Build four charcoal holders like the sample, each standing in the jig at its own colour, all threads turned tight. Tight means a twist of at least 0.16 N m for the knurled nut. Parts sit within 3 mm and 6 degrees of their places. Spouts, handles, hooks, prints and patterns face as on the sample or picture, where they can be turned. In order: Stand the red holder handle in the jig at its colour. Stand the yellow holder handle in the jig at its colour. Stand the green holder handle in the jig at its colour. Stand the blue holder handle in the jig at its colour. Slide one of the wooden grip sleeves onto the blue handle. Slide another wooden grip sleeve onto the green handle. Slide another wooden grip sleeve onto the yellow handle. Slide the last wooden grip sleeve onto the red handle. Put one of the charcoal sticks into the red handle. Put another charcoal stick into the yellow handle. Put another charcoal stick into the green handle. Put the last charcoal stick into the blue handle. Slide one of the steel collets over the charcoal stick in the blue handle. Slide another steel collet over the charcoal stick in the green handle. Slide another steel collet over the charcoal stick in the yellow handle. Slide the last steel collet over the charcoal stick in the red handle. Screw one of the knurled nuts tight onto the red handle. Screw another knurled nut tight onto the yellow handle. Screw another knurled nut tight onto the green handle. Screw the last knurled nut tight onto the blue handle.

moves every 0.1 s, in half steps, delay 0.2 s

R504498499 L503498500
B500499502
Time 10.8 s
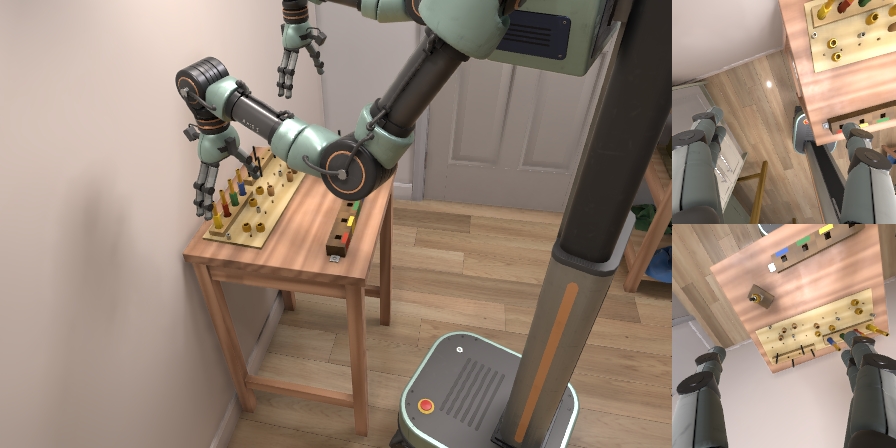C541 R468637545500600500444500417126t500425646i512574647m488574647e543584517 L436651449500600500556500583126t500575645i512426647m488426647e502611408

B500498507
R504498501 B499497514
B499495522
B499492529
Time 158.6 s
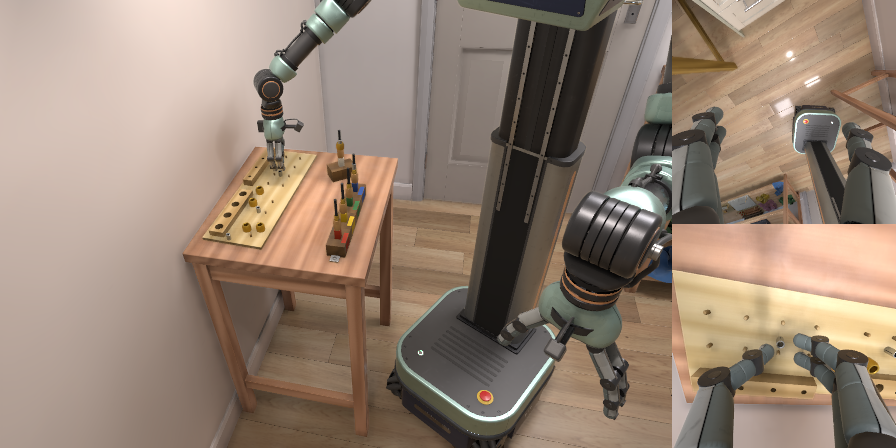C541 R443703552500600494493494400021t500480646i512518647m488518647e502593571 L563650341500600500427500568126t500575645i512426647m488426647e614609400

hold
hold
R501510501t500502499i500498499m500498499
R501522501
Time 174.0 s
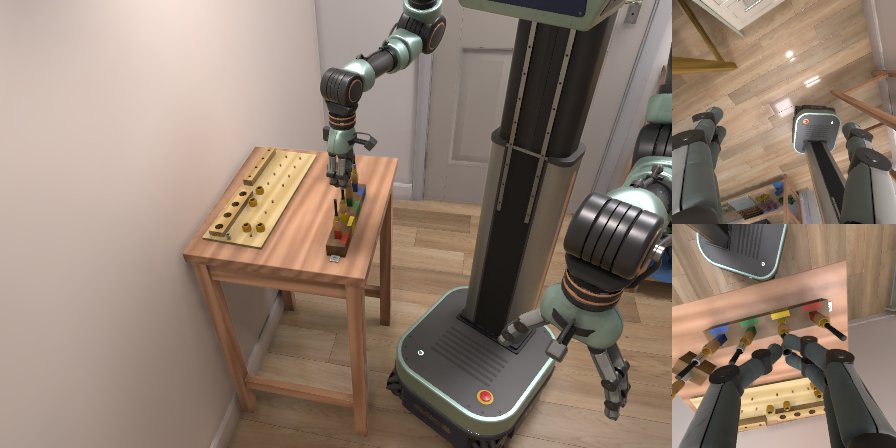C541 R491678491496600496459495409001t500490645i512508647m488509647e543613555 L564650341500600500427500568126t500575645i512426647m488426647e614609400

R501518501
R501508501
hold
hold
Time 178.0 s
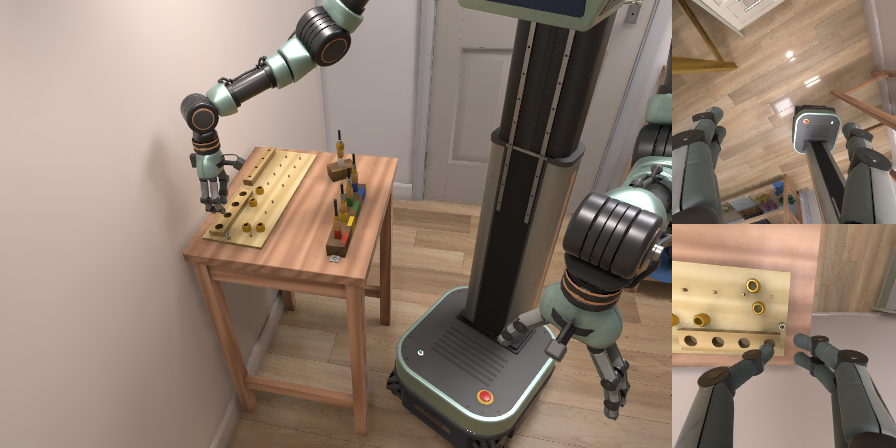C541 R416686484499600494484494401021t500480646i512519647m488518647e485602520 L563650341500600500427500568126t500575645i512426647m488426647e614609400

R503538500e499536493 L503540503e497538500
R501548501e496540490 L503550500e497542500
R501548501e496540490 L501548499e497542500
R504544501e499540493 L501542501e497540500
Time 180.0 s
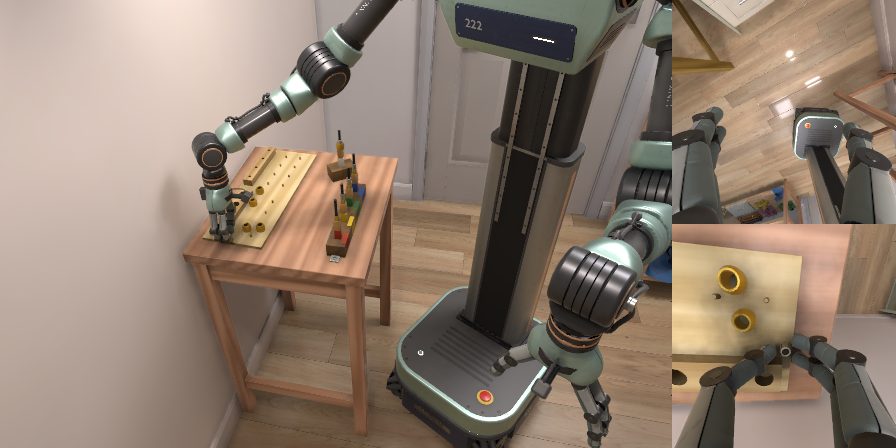C541 R416710484499600494484494401017t500483645i512516646m488516647e484619517 L563668341500600500427500568126t500575645i512426647m488426647e614628400

Rt500502500i500498500m500497500
Rt500504500i500496500m500495500
Rt500504500
Rt500504500i500496500m500495500
Rt500504500i500496500m500495500
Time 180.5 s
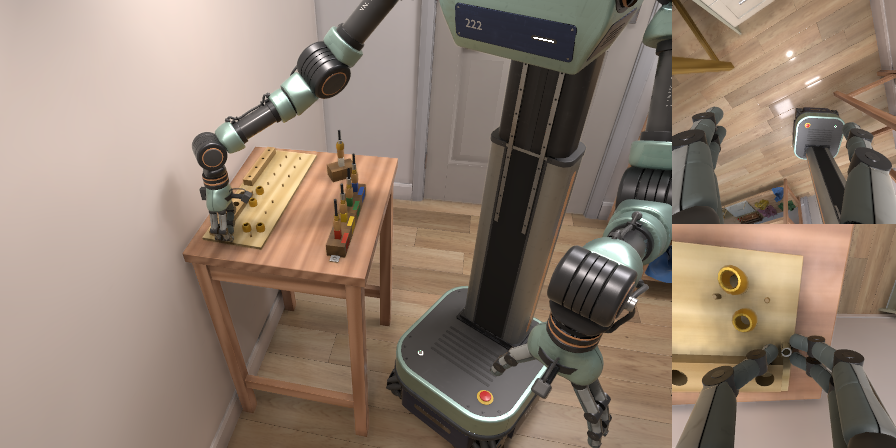C541 R416710484499600494484494401011t500486645i512514646m488513647e484619517 L563668341500600500427500568126t500575645i512426647m488426647e614628400

Rt500504500i500496500m500495500
Rt500504500i500496500m500495500
Rt500499500i500496500
Rt500501499i500499499m500498499
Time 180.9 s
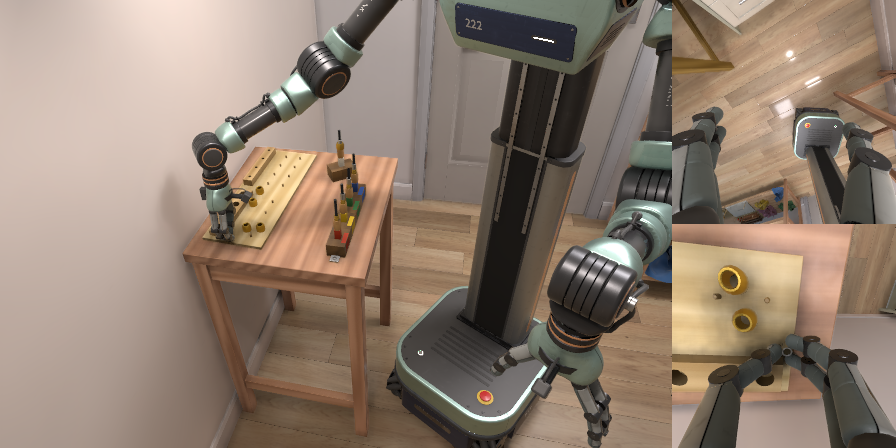C541 R416710484499600494484494401002t500490645i512510646m488508647e484619517 L563668341500600500427500568126t500575645i512426647m488426647e614628400

Ri500500499m500499499
Rt500503499m500500499
hold
hold
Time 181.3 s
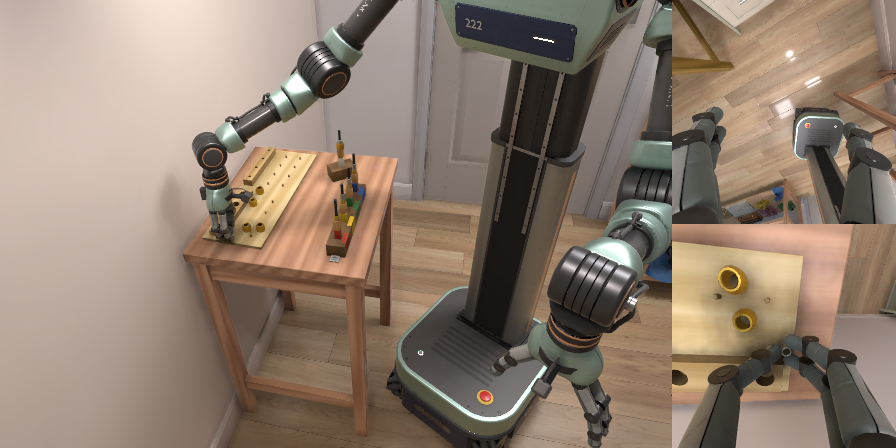C541 R416710484499600494484494401002t500489645i512509646m488507647e484619517 L563668341500600500427500568126t500575645i512426647m488426647e614628400

R503492500 L501494501
R503480500e497482494 L501480501e496482499
R501464501e497462494 L501464501e497464500
R501452501e499454496 L504452501e497454497
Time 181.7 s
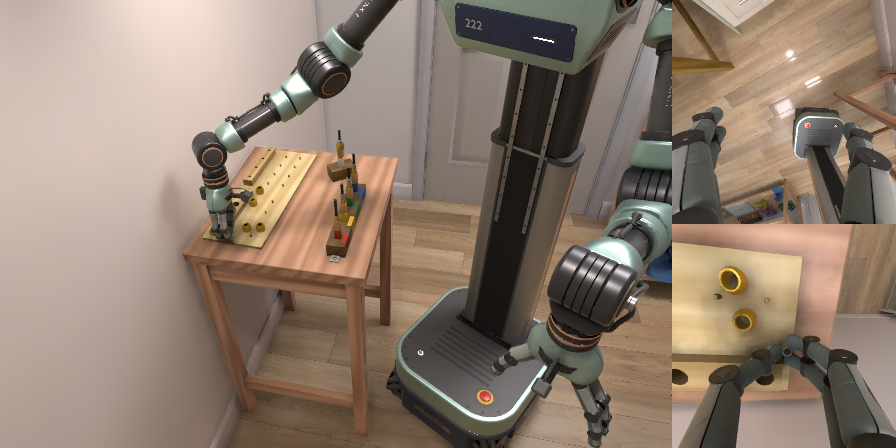C541 R416709484499600494484494401001t500490645i512510646m488507647e484619517 L563668341500600500427500568126t500575645i512426647m488426647e614628400

R503448503e500458500 L504450501e497456497
R504450501e500460500 L501452501e497458497
R503458500e499456493 L501460501e496458499
R503476500e496460484 L501478501e497466503
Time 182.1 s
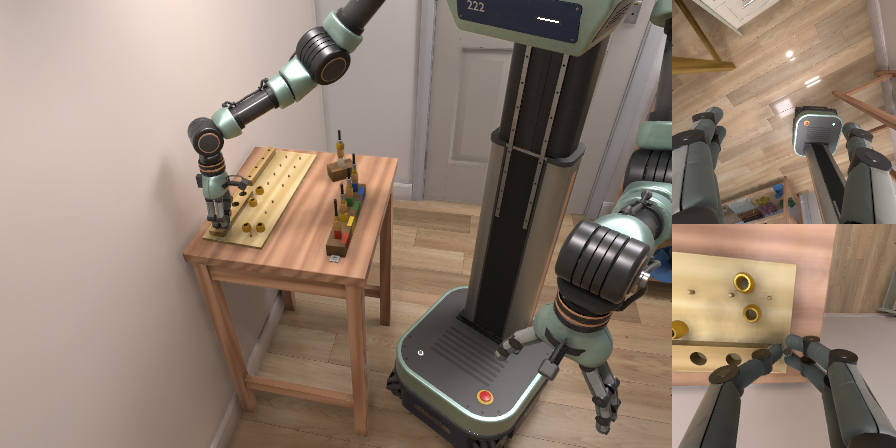C541 R416699484499600494484494401001t500490645i512510646m488507647e484611518 L563658341500600500427500568126t500575645i512426647m488426647e615619399

hold
hold
hold
hold
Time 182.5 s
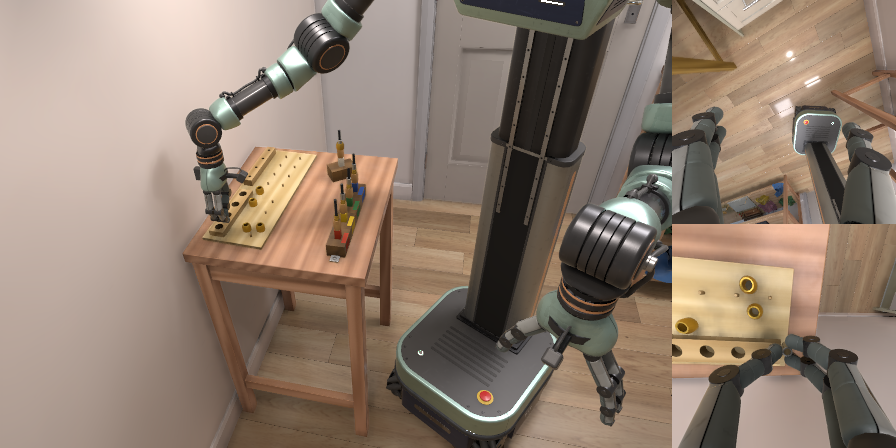C541 R416695484499600494484494401001t500490645i512510646m488507647e484604517 L563654341500600500427500568126t500575645i512426647m488426647e614613400

hold
R510488502
R523478500500498500500
R544468496500492500500
R564460491500488500500
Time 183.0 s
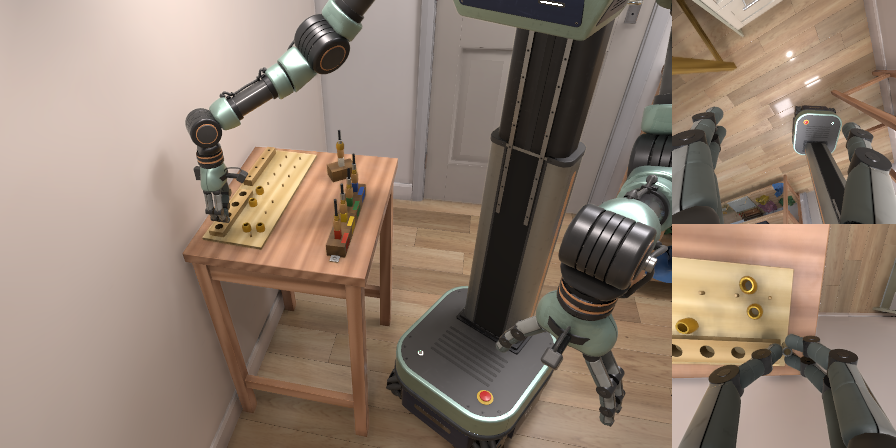C541 R417694484499600494484494401001t500490645i512510646m488507647e485605518 L563654341500600500427500568126t500575645i512426647m488426647e614613400

R582456489500486500500
R592454488500484500500
R598456485500484500500 L503498500
R596458484500484500500
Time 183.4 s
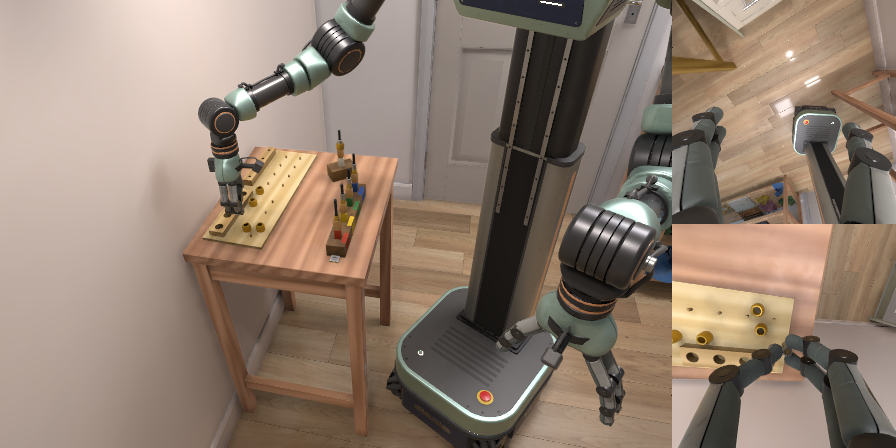C541 R426688483499600494491494401001t500490645i512510646m488507647e494612530 L563654341500600500427500568126t500575645i512426647m488426647e614613400

R598458485499482499500
R599460487500482497500
R598462488500482497500
R601464485499482499500
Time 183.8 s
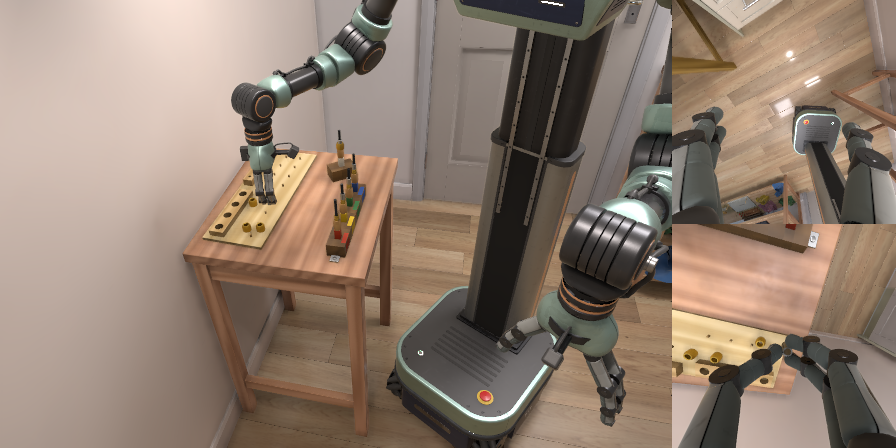C541 R450678479500600494505494400001t500490645i512510646m488507647e506616540 L563654341500600500427500568126t500575645i512426647m488426647e614613400

R601466485500482500500
R596470487500484500500
R584478488500486500500
R569488491501488499500
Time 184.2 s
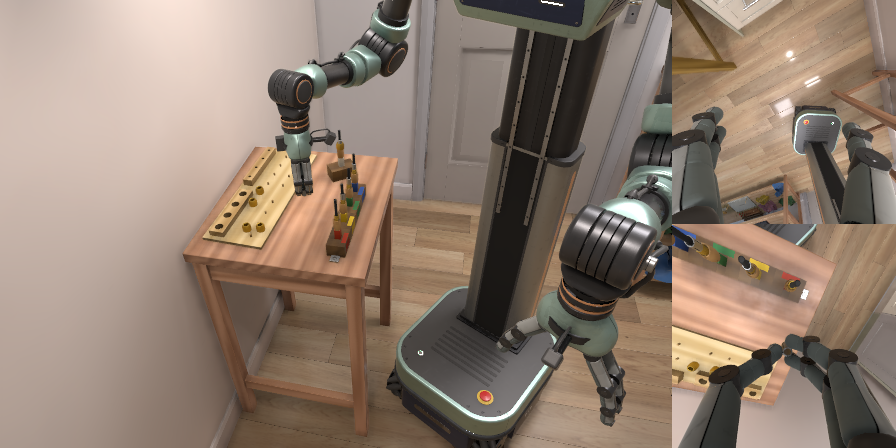C541 R472670476501600494518494402001t500490645i512510646m488507647e520620542 L563654341500600500427500568126t500575645i512426647m488426647e614613400

R545502495501492499500
R521514499
R504514501499498499500
R500508503
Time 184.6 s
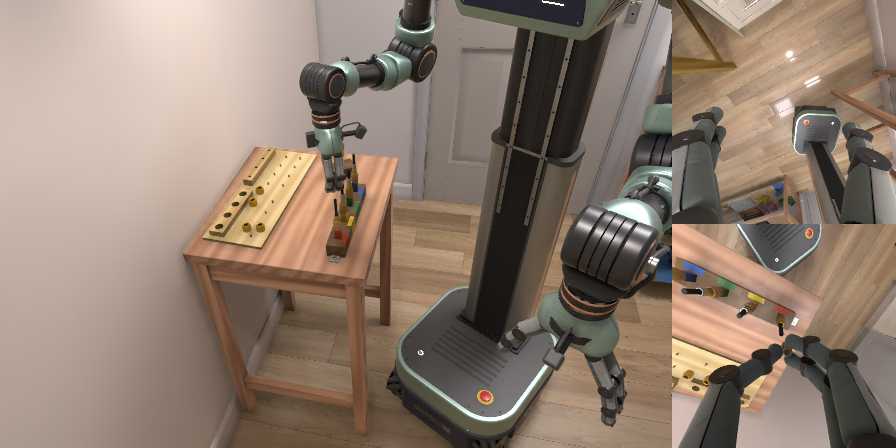C541 R486668474501600495526495404001t500490645i512510646m488507647e536623537 L564654341500600500427500568126t500575645i512426647m488426647e614613400

R500502503
hold
hold
R499510507
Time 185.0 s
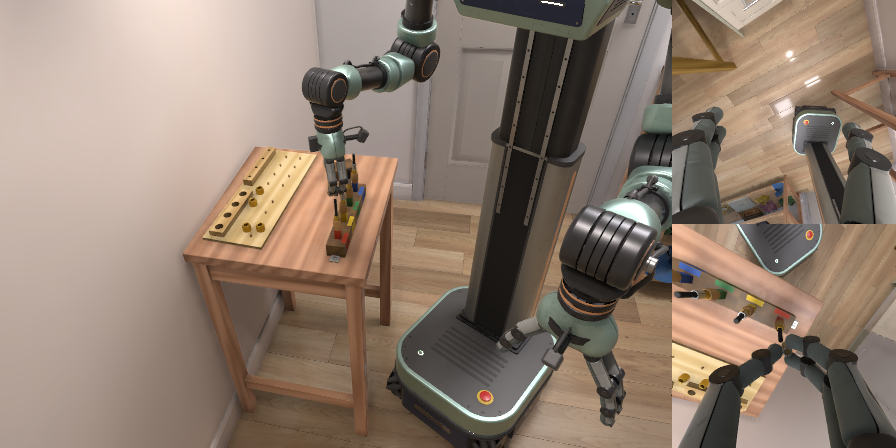C541 R487670474502600494527494404001t500490645i512510646m488507647e537623537 L563654341500600500427500568126t500575645i512426647m488426647e614613400

R498520513
R497522511
R500520506
R501528501
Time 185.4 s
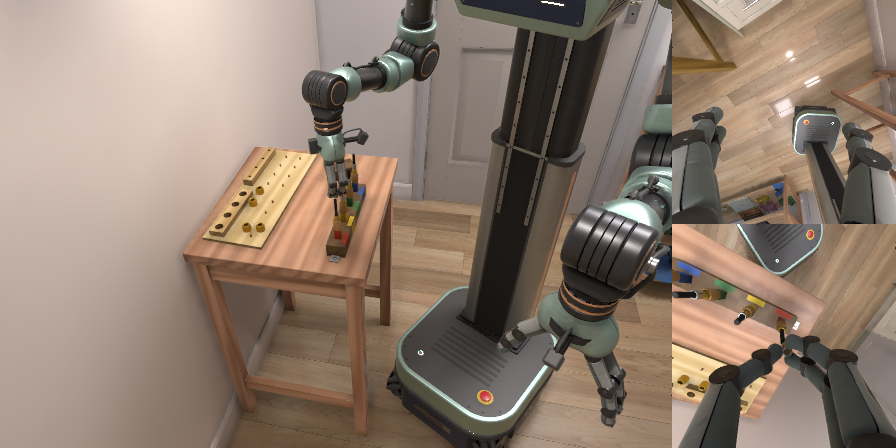C541 R487672475502600494527494404001t500490645i512510646m488507647e537623539 L564654341500600500427500568126t500575645i512426647m488426647e614613400

R503536500
R501538499
R500536500
R500528500
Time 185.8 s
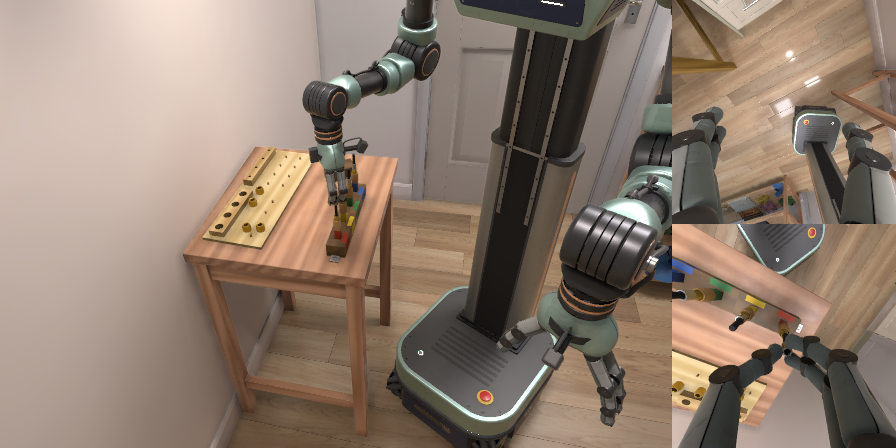C541 R487679475502600494527494404001t500490645i512510646m488507647e538623539 L564654341500600500427500568126t500575645i512426647m488426647e614613400

R501520501
hold
hold
hold
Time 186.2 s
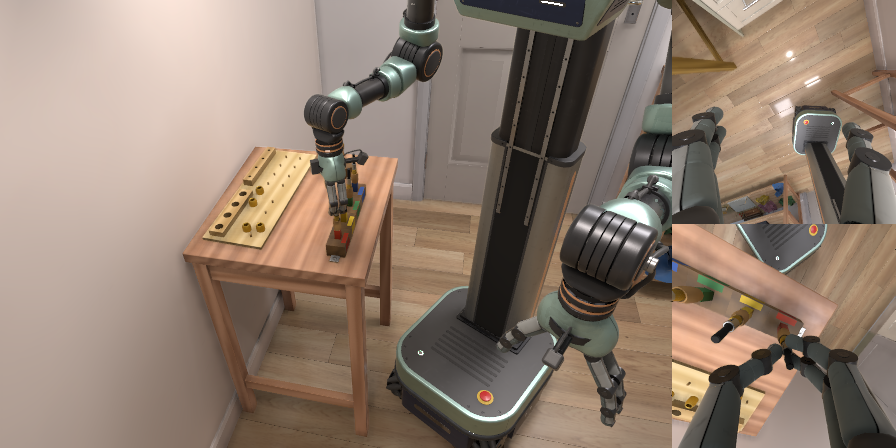C541 R486685475502600494527494404001t500490645i512510646m488507647e538623538 L563654341500600500427500568126t500575645i512426647m488426647e614613400

Rt500501500m500499500
R501500499t500499500i500499500m500499500
Rt500498500i500502500m500502500
R501498499t500497500i500503500m500503500
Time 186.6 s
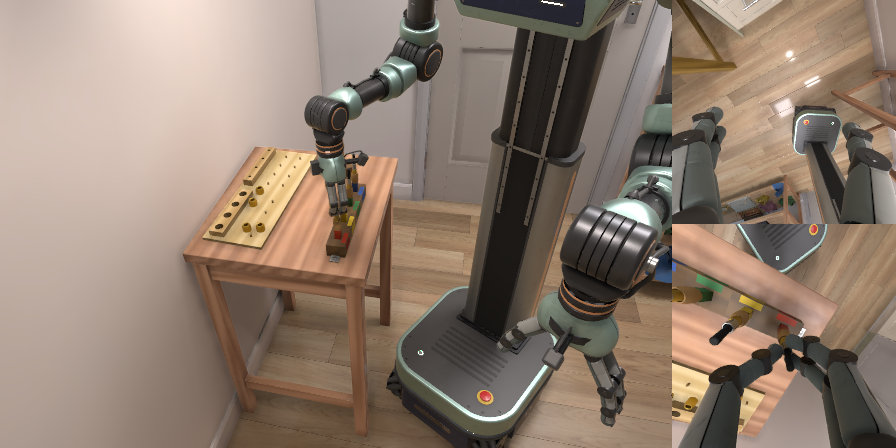C541 R487685475502600494527494404002t500490645i512510646m488508647e538623538 L564654341500600500427500568126t500575645i512426647m488426647e614613400

R503498497t500496500i500505500m500505500
R503496497t500492500i500508500m500510500
R501486499t500491500i500509500m500511500
R500470500
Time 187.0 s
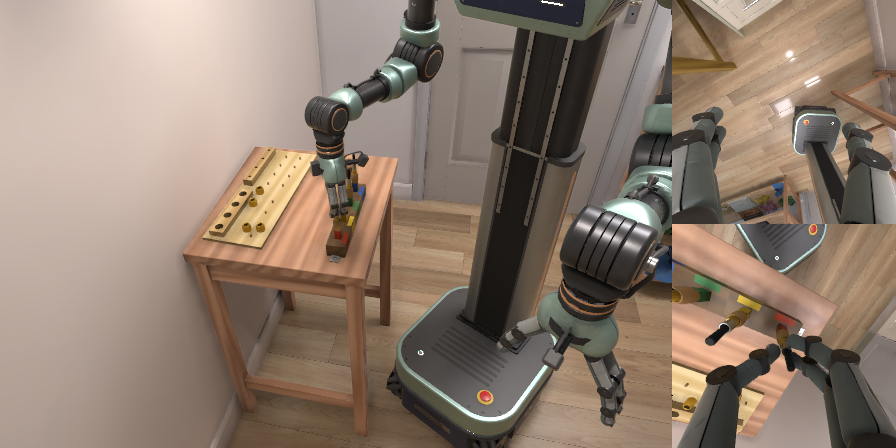C541 R487686474502600494527494404007t500487645i512512646m488510647e539623537 L564654341500600500427500568126t500575645i512426647m488426647e614613400

R500450503
R499438504
R484448507501508499500
R465468512501516499500
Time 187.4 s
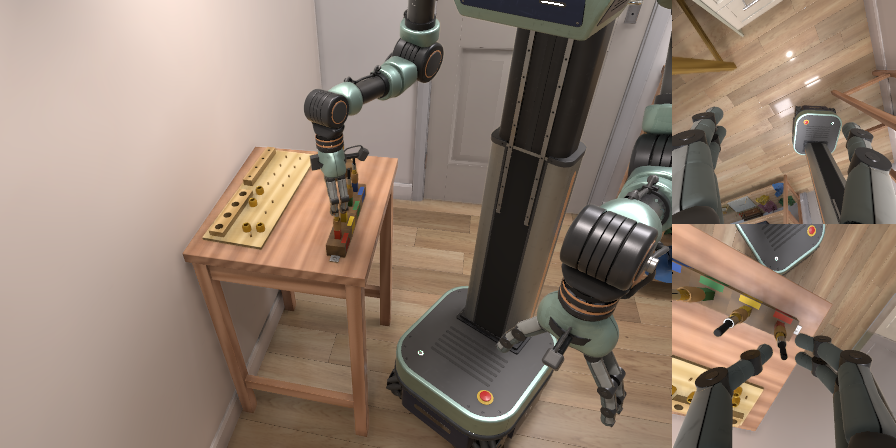C541 R487679474502600494527494404025t500478645i512521646m488520647e538623537 L564654341500600500427500568126t500575645i512426647m488426647e614613400

R438494522501526499500
R416516529501534499500
R408532529500538500500
R408540529501538501500
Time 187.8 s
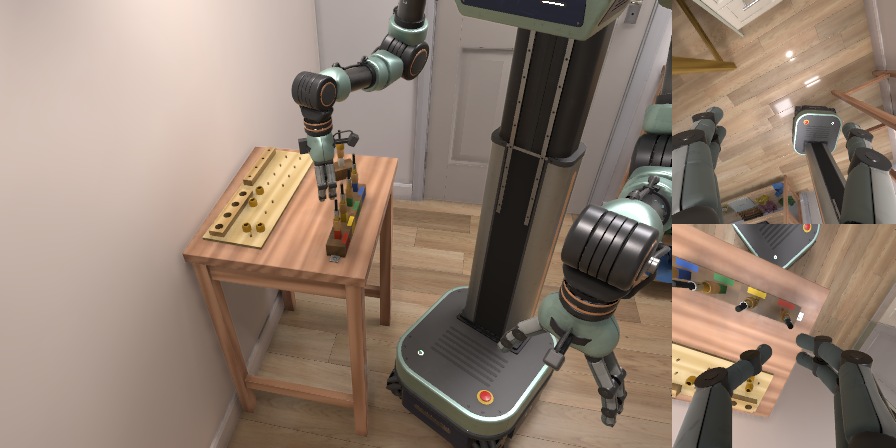C541 R479673476502600495516495401026t500478645i512521646m488521647e528622541 L564654341500600500427500568126t500575645i512426647m488426647e614613400

R411542529501538501500
R415544527501538501500
R415548527501536501500
R416550526500536503500
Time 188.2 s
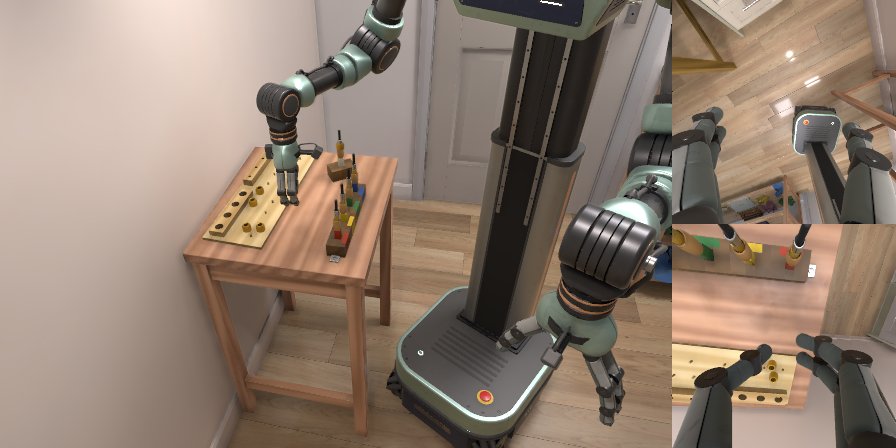C541 R459681482501600496487496401026t500478645i512521646m488521647e512617544 L563654341500600500427500568126t500575645i512426647m488426647e614613400

R415552527500536503500
R421554528501534501500
R433550523501528501500
R449544516500522503500
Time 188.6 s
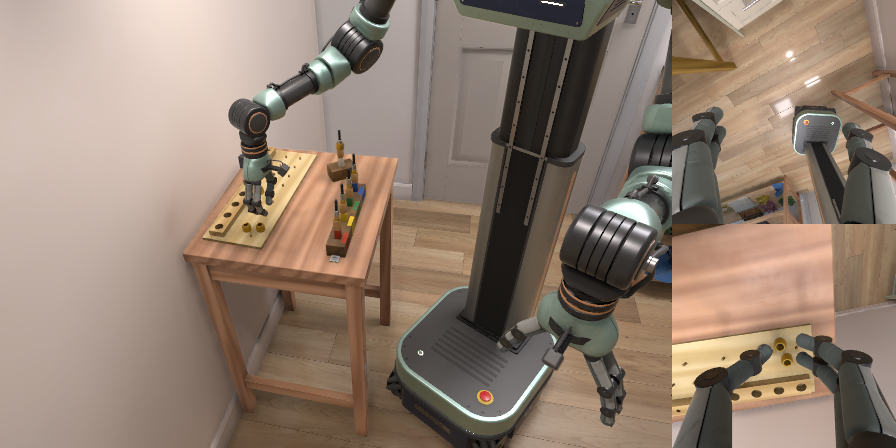C541 R440692488499600496460496408026t500478645i512521646m488521647e502615537 L563654341500600500427500568126t500575645i512426647m488426647e614613400

R469534511500516503500
R486522506
R496510504500502500500
hold
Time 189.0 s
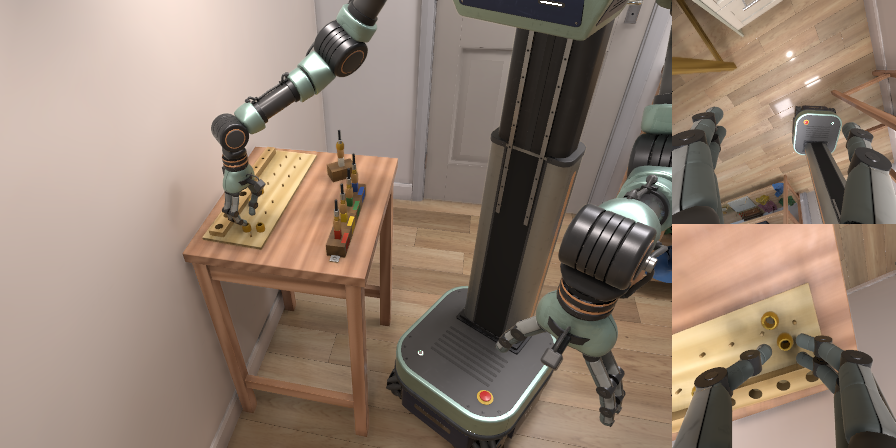C541 R428703492498600497445496417026t500478645i512521646m488521647e494612528 L563654341500600500427500568126t500575645i512426647m488426647e614613400

hold
hold
R503510500
R503522500
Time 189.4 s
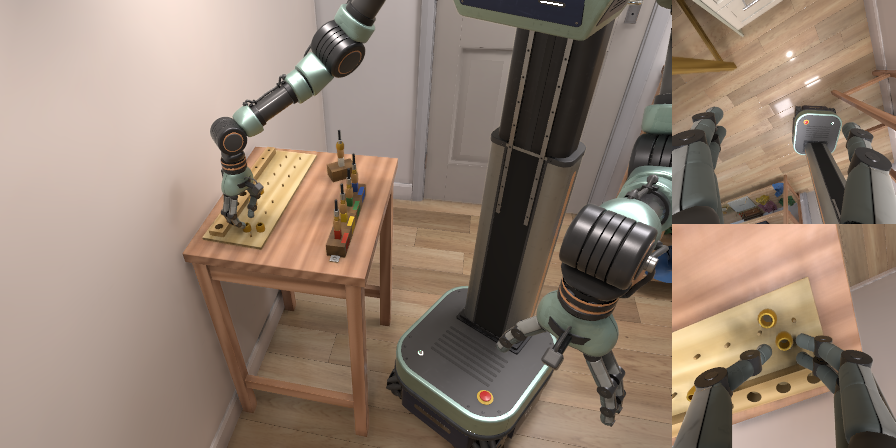C541 R427704492498600497444496417026t500478645i512521646m488521647e492611526 L563654341500600500427500568126t500575645i512426647m488426647e614613400

R501524499
R500518500500500503500
hold
R504500501500500500500
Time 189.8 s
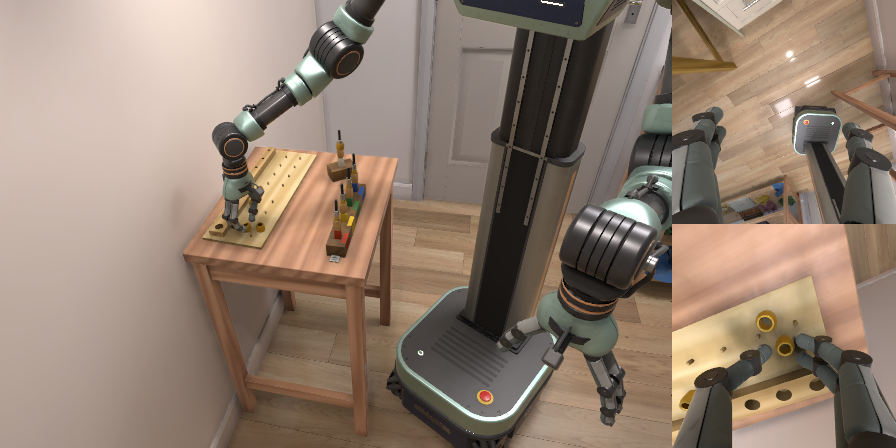C541 R427708492498600497444497417026t500478645i512521646m488521647e491610522 L563654341500600500427500568126t500575645i512426647m488426647e614613400

hold
hold
Rt500504500i500497500m500495500
Rt500505500i500496500
